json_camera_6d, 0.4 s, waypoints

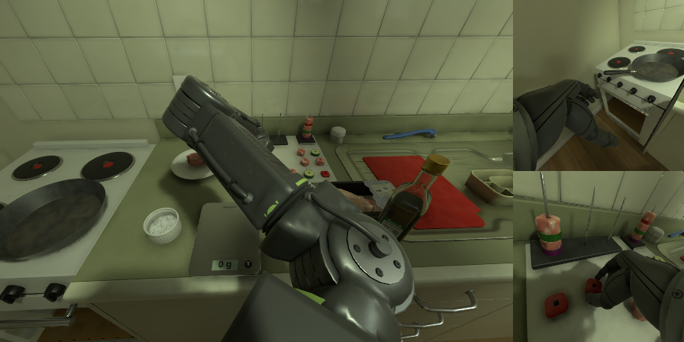R 6 -75 825, -29 52 81, 72 -44 54, 16, tips 12 18 104, 13 58 105, 6 36 59, -8 34 53, -17 33 48. L -501 295 93, 17 39 90, 93 24 -28, 72, tips 13 3 104, 18 -82 105, 4 -82 105, -11 -82 102, -23 -83 89. Base. Head -58 40. Camera 498, 0 -77 -64
{"right": {"position": [0.006, -0.075, 0.825], "rotation": [-0.635, -0.733, 0.243, 0.717, -0.444, 0.537], "gripper": 0.016, "thumb": [0.012, 0.018, 0.104], "index": [0.013, 0.058, 0.105], "middle": [0.006, 0.036, 0.059], "ring": [-0.008, 0.034, 0.053], "little": [-0.017, 0.033, 0.048]}, "left": {"position": [-0.501, 0.295, 0.093], "rotation": [0.328, -0.887, 0.325, 0.929, 0.241, -0.280], "gripper": 0.072, "thumb": [0.013, 0.003, 0.104], "index": [0.018, -0.082, 0.105], "middle": [0.004, -0.082, 0.105], "ring": [-0.011, -0.082, 0.102], "little": [-0.023, -0.083, 0.089]}, "base": [0.000, 0.000, 0.000], "head": [-1.011, 0.696]}

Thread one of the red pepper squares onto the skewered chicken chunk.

{"right": {"position": [-0.006, -0.155, 0.790], "rotation": [-0.635, -0.733, 0.243, 0.718, -0.444, 0.537], "gripper": 0.002, "thumb": [0.013, 0.024, 0.103], "index": [0.014, 0.052, 0.104], "middle": [0.006, 0.037, 0.056], "ring": [-0.008, 0.035, 0.050], "little": [-0.017, 0.034, 0.046]}, "left": {"position": [-0.500, 0.296, 0.092], "rotation": [0.328, -0.887, 0.324, 0.929, 0.241, -0.280], "gripper": 0.072, "thumb": [0.013, 0.003, 0.104], "index": [0.018, -0.082, 0.105], "middle": [0.004, -0.083, 0.105], "ring": [-0.011, -0.082, 0.102], "little": [-0.023, -0.083, 0.089]}, "base": [0.000, 0.000, 0.000], "head": [-1.009, 0.697]}
